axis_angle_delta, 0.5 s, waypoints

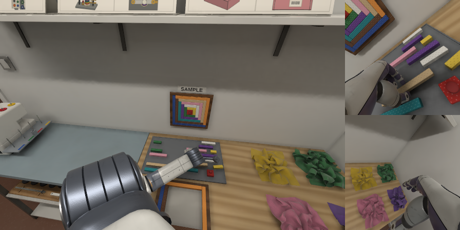R 595 35 522, 0 0 -100, 100 0 0, 96, tips 15 -12 123, 21 106 124, 4 106 125, -13 107 122, -28 104 102. L 471 465 23, 2 4 -100, -60 -80 -4, 7, tips 15 -32 125, 16 -63 126, 7 -44 74, -10 -40 66, -22 -39 60. Base. Camera 95 75 739, 42 70 -58, 86 -52 0

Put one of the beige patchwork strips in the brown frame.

left position: -0.2 -0.3 2.4; rotation: 0.00 -0.01 -1.00 2.5; gripper: 0.0; thumb: 0.1 -1.4 -0.4; index: 0.2 1.3 -0.4; middle: 0.0 0.0 -0.5; ring: 0.0 0.0 -0.5; little: 0.2 0.0 -0.5
